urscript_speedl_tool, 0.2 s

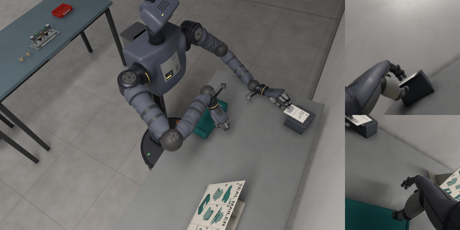R 145 1130 722, -8 98 16, 66 17 -73, 75, tips 15 2 124, 23 92 125, 6 92 125, -10 40 66, -21 39 60. L 531 1177 832, 62 50 -61, -36 87 35, 22, tips 15 -29 124, 23 -66 125, 6 -65 125, -10 -40 66, -22 -39 60. Base. Camera 1255, -8 82 57, 100 10 0

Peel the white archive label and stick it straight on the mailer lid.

speedl(in_tool([0.000, 0.000, 0.000, 0.00, 0.00, 0.00]), a=5) # right
rq_move(56) # right
set_thumb([0.000, 0.000, 0.000]) # right
set_index([0.000, 0.000, 0.000]) # right
set_middle([0.000, 0.000, 0.000]) # right
set_ring([0.000, 0.000, 0.000]) # right
set_little([0.000, 0.000, 0.000]) # right
speedl(in_tool([0.001, -0.027, 0.045, 0.00, 0.00, 0.00]), a=5) # left
rq_move(207) # left
set_thumb([0.000, -0.002, 0.000]) # left
set_index([0.005, 0.000, 0.000]) # left
set_middle([0.005, -0.002, 0.000]) # left
set_ring([0.000, 0.000, 0.001]) # left
set_little([0.000, 0.000, 0.002]) # left
set_base([0.000, 0.000, 0.00])
